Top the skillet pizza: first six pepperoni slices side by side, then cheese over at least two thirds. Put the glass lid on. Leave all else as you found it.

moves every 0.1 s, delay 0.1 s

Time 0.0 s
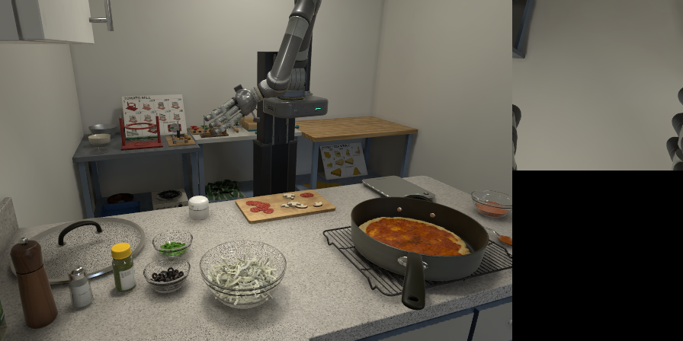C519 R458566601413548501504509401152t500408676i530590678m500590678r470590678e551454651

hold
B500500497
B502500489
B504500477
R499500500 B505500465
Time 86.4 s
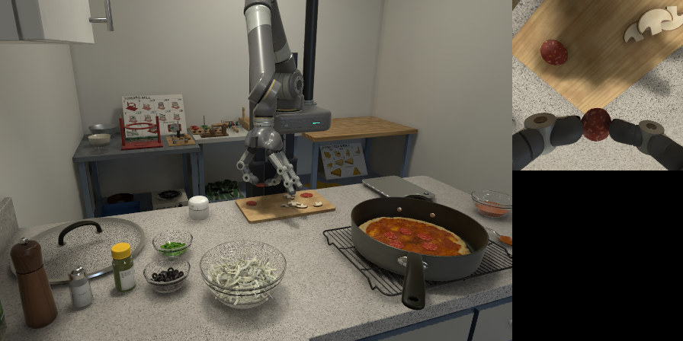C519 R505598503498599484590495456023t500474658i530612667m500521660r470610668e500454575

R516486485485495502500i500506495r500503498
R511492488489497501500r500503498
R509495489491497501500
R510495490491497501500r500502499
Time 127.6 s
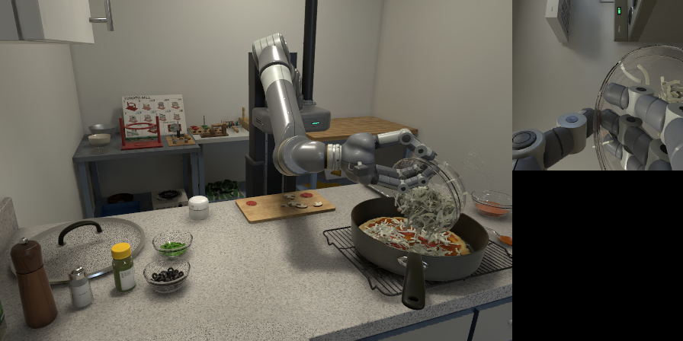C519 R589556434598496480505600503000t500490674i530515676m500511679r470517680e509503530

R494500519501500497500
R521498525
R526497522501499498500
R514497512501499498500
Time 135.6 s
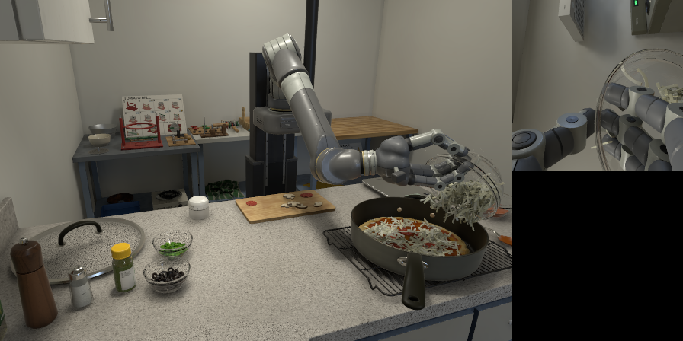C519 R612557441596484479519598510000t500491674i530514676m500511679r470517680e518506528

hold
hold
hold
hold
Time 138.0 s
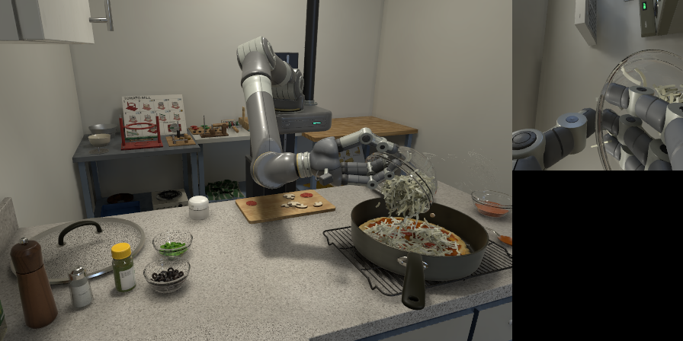C519 R573556443595477478526596513000t500491674i530514676m500511679r470516680e497507532

R531497523501499498500
R515496515501499497500
R518499515
R534499521501500497500
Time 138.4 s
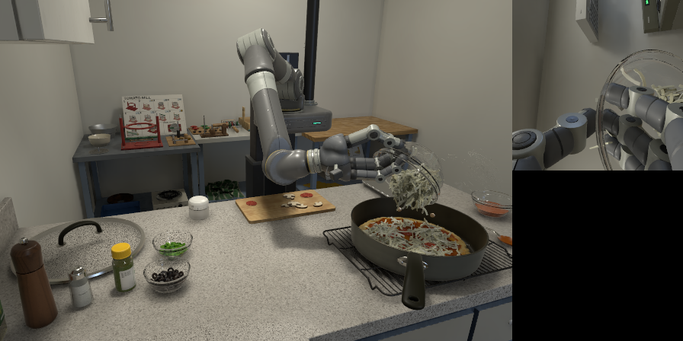C519 R581556451594475477528595513000t500491674i530514676m500511679r470516680e498502534

R529498523
R508498519501499498500
R503498519502500497500
R515499524
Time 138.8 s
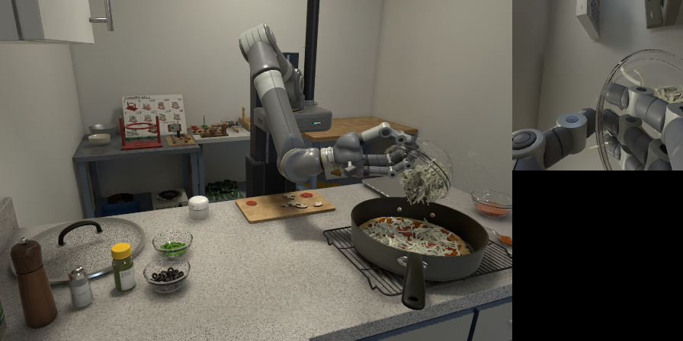C519 R590556460594473477530594514000t500491674i530514676m500511679r470517680e499499535

R519498519
R509498507
R499499499
hold
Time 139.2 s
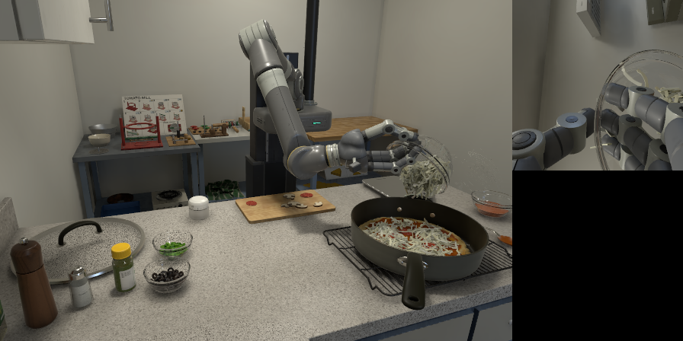C519 R596555467593473477531594515000t500490674i530514676m500511679r470516680e500496535

hold
hold
hold
hold
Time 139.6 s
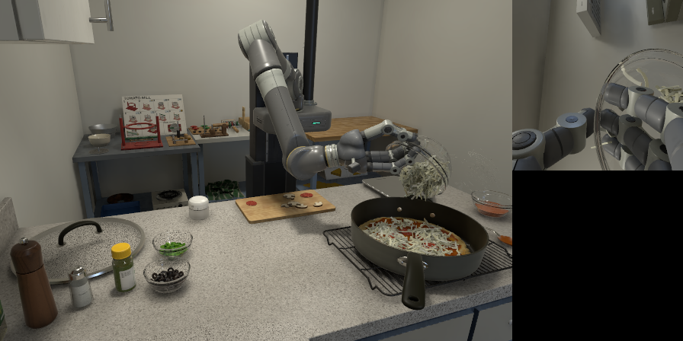C519 R595556467593473477531594515000t500490674i530514676m500511679r470516680e500496535

hold
hold
hold
hold
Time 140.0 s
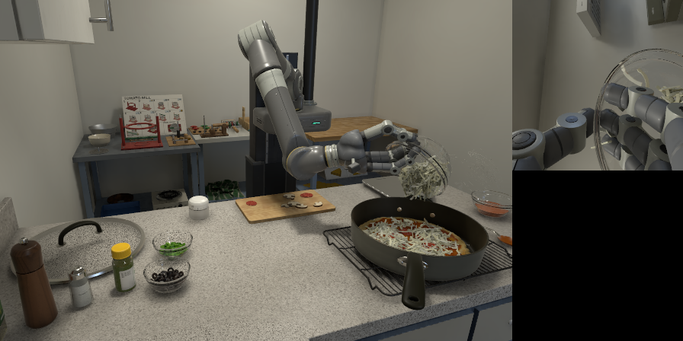C519 R595556467593473477531594515000t500490674i530514676m500511679r470516680e500497535

hold
hold
hold
hold
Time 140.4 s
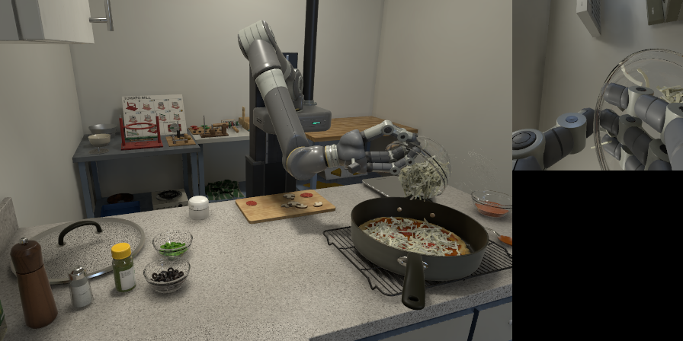C519 R595556467593473477531594515000t500490674i530514676m500511679r470516680e500497535

hold
hold
hold
hold
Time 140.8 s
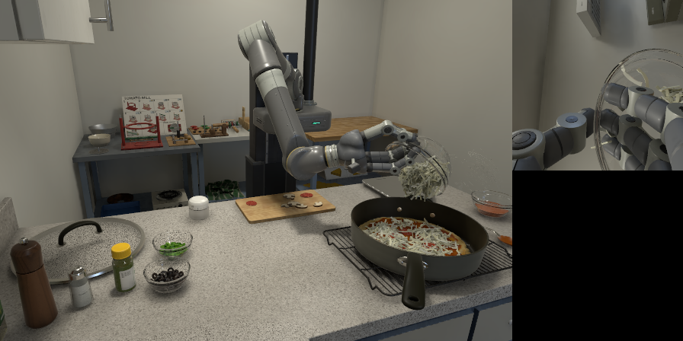C519 R595556467593473477531594515000t500490674i530514676m500511679r470516680e500497535

hold
hold
hold
hold
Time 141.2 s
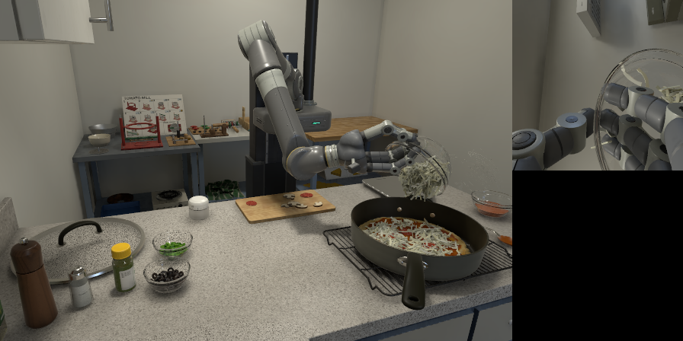C519 R595556467593473477531594515000t500490674i530514676m500511679r470516680e500497535

hold
hold
hold
hold
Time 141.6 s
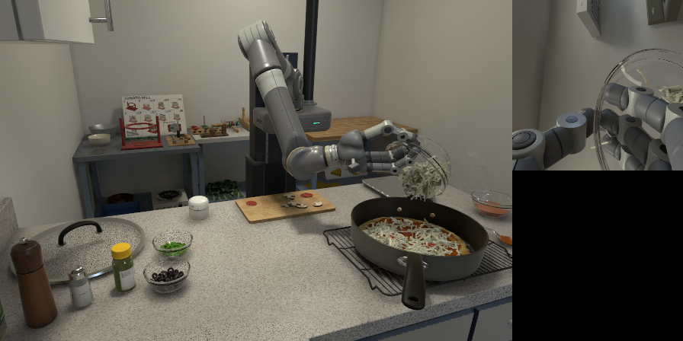C519 R595556467593473477531594515000t500490674i530514676m500511679r470516680e500497535

hold
hold
hold
hold
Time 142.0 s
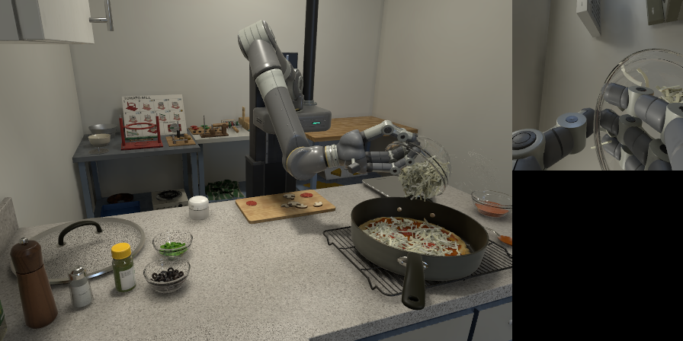C519 R595556467593473477531594515000t500490674i530514676m500511679r470516680e500497535

hold
hold
hold
hold
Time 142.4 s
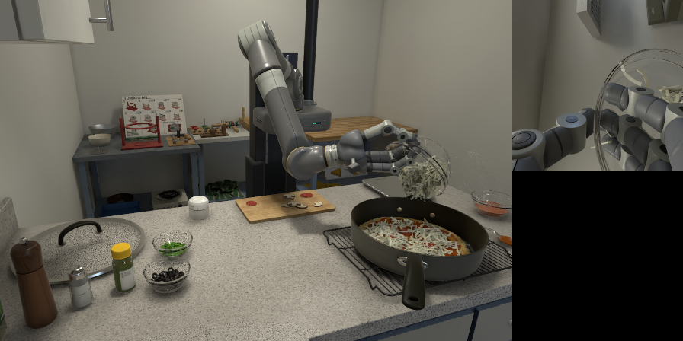C519 R595556467593473477531594515000t500490674i530514676m500511679r470516680e500497535

hold
hold
hold
hold
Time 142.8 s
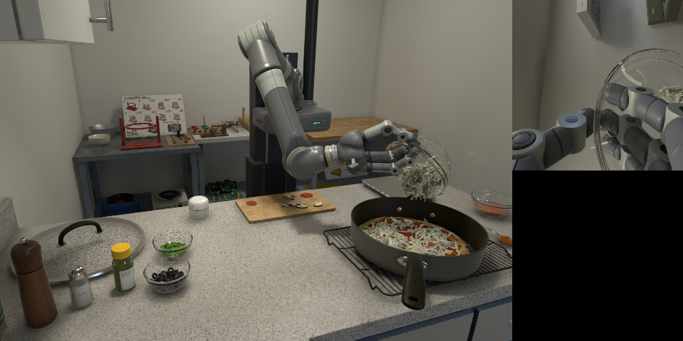C519 R595556467593473477531594515000t500490674i530514676m500511679r470516680e500497535

hold
hold
hold
hold
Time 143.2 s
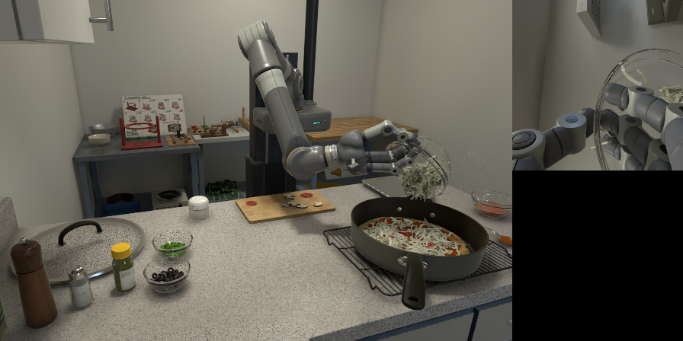C519 R595556467593473477531594515000t500490674i530514676m500511679r470516680e500497535

hold
hold
hold
hold
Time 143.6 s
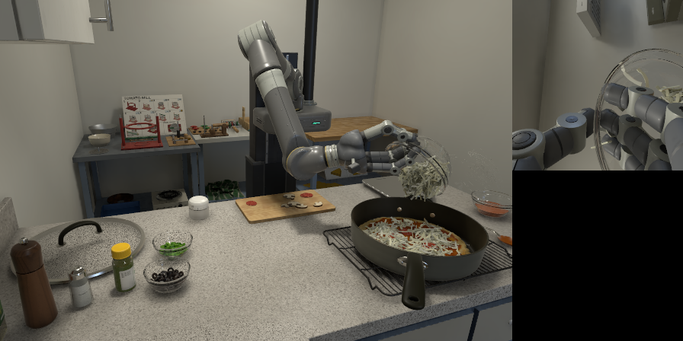C519 R595556467593473477531594515000t500490674i530514676m500511679r470516680e500497535

hold
hold
hold
hold
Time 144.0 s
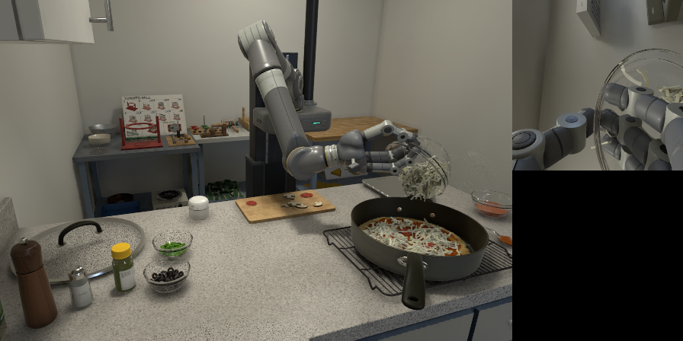C519 R595556467593473477531594515000t500490674i530514676m500511679r470516680e500497535

hold
hold
hold
hold
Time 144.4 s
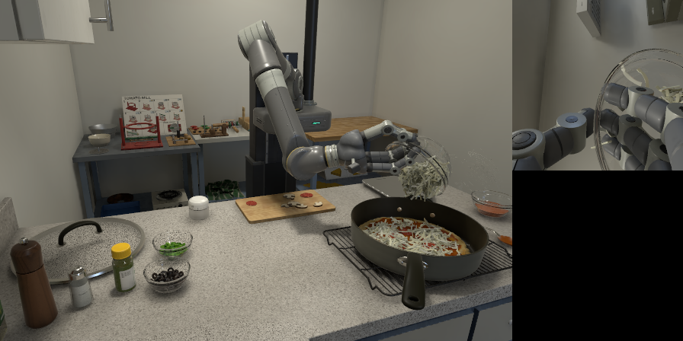C519 R595556467593473477531594515000t500490674i530514676m500511679r470516680e500497535

hold
hold
hold
hold
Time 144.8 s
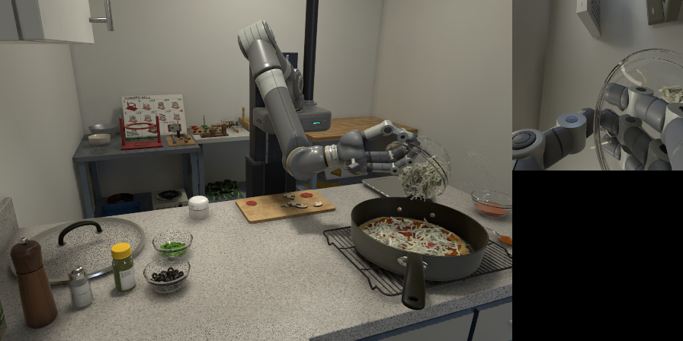C519 R595556467593473477531594515000t500490674i530514676m500511679r470516680e500497535

hold
hold
hold
R488499483501500498500
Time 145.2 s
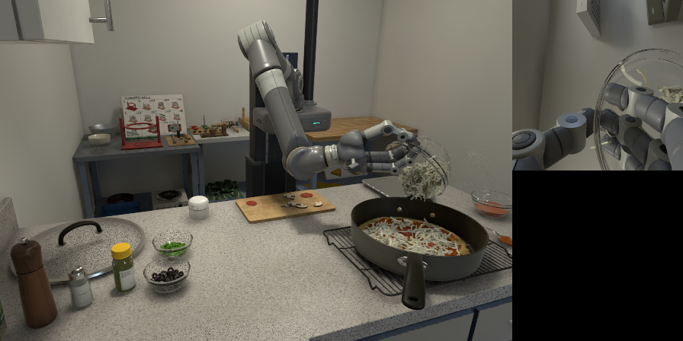C519 R595556467593473477531594515000t500490674i530514676m500511679r470516680e500497535

R479499466501500497500
R487500463
R501499467501500498500
R506498466501500497500
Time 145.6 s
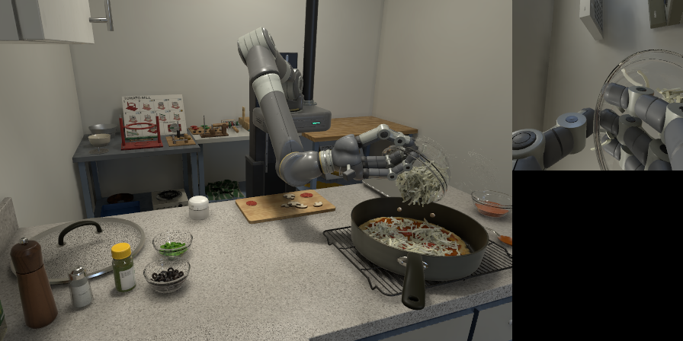C519 R589556455593471477533593516000t500490674i530514676m500511679r470516680e501502533

R504499461
R508500460
R513499465502501497500
R498498473502501496500
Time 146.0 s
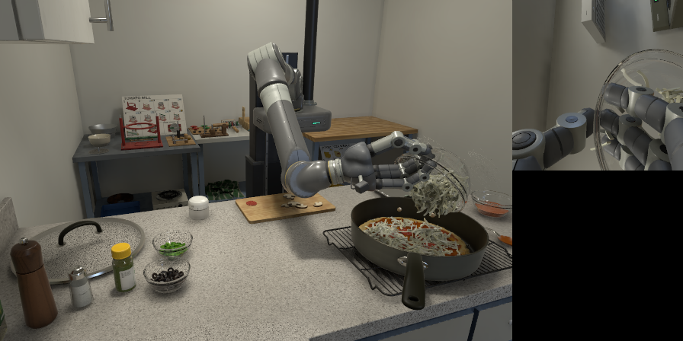C519 R594556437593470478534593516000t500490674i530514676m500511679r470516680e511517526

R478499479502502496500
R479498487502502496500
R490498493502501496500
R482499491502500496500
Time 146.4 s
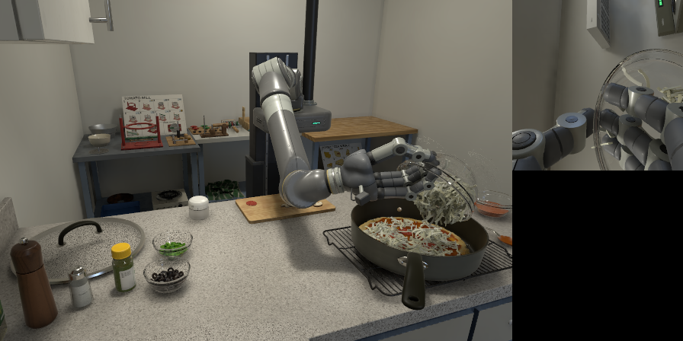C519 R588556429591466476538591518000t500490674i530514676m500511679r470516680e511524525

R463500486502501495500
R467500490502501495500
R484499498502500496500
R482498495502500496500
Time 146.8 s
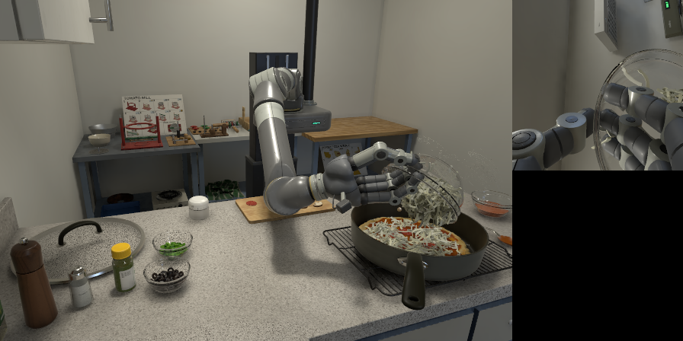C519 R576557424589463475542588520000t500490674i530514676m500511679r470516680e508530525

R469499489502500496500
R490501496502500496500
R523501508501501496500
R522499506501500496500
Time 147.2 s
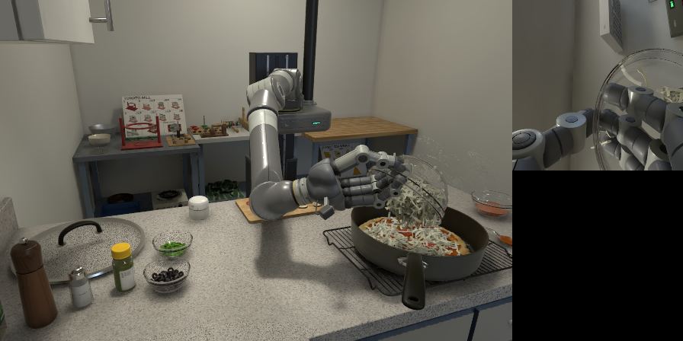C519 R571558422588460474546586522000t500489675i530514675m500510679r470516680e507534525

R497498497502500496500
R480501494502500496500
R482499498501500496500
R494498502501500497500
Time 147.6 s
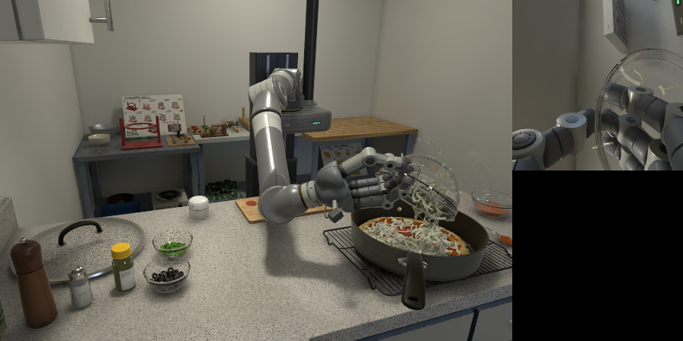C519 R571558421586457474549584523000t500490674i530513675m500511679r470517680e508537525

hold
hold
R499499500
hold
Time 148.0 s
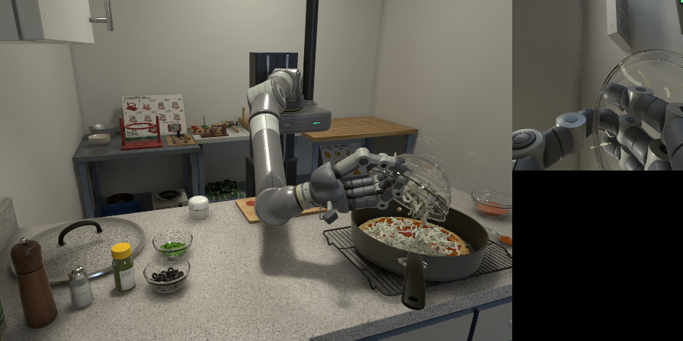C519 R569558422586456474550583523000t500490674i530514675m500510679r470516680e507538525

hold
hold
R500498501
hold
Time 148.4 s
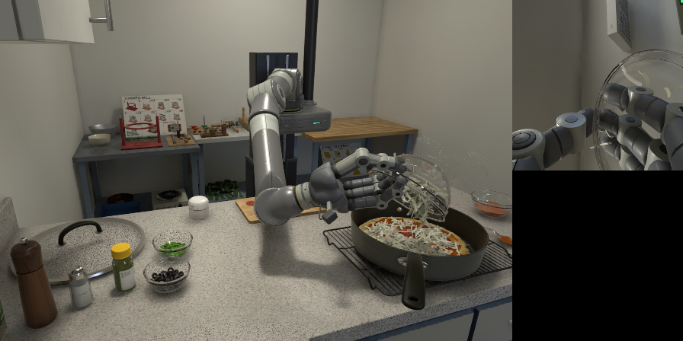C519 R569558422586456474550583523000t500490674i530514675m500510679r470516680e507538525

hold
hold
hold
hold
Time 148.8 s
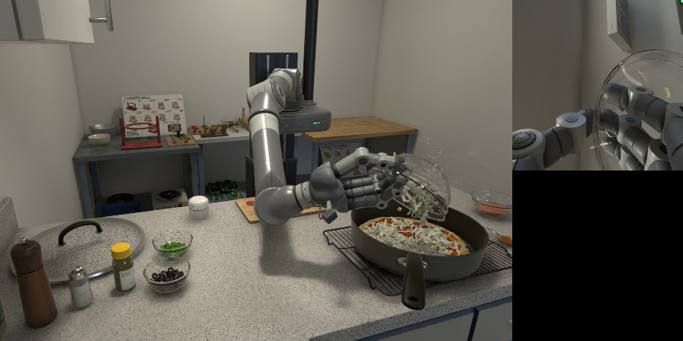C519 R569558422586456474550583523000t500490674i530514675m500510679r470516680e507538525

hold
hold
hold
hold
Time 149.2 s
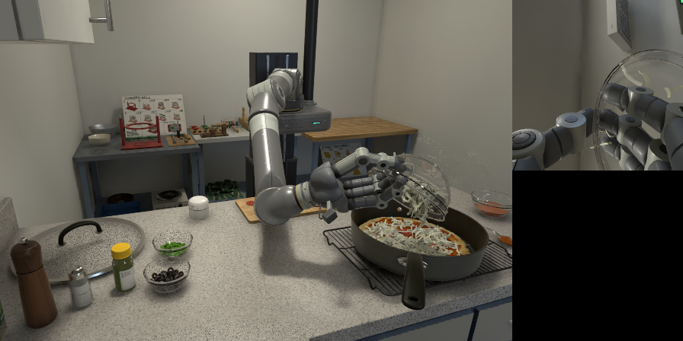C519 R569558422586456474550583523000t500490674i530514676m500510679r470516680e507538525

hold
hold
hold
hold
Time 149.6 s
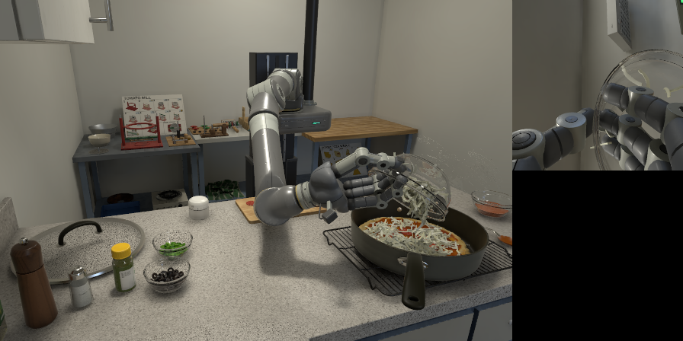C519 R569558422586456474550583523000t500490674i530514676m500510679r470516680e507538525

hold
hold
hold
hold
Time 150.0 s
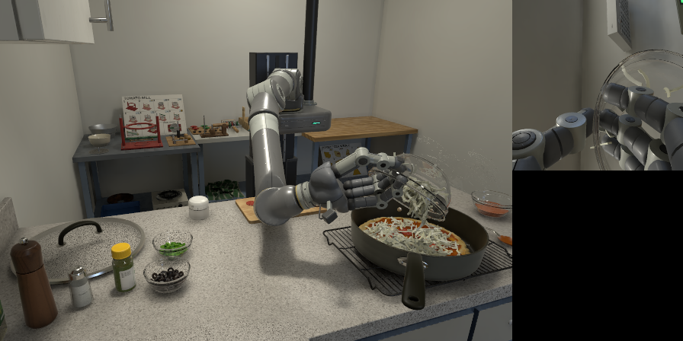C519 R569558422586456474550583523000t500490674i530514676m500510679r470516680e507538525

hold
hold
hold
hold
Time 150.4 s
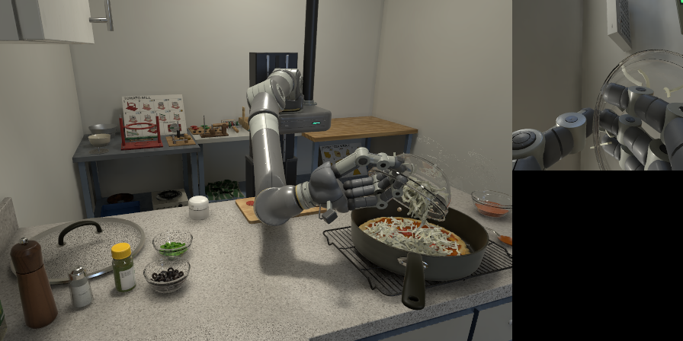C519 R569558422586456474550583523000t500490674i530514676m500510679r470516680e507538525

hold
hold
hold
hold
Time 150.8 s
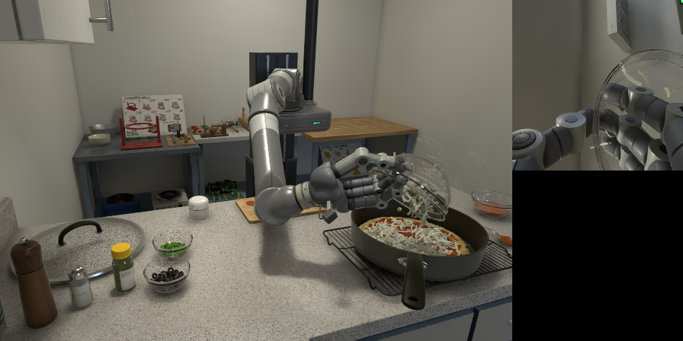C519 R569558422586456474550583523000t500490674i530514676m500510679r470516680e507538525

hold
hold
hold
hold
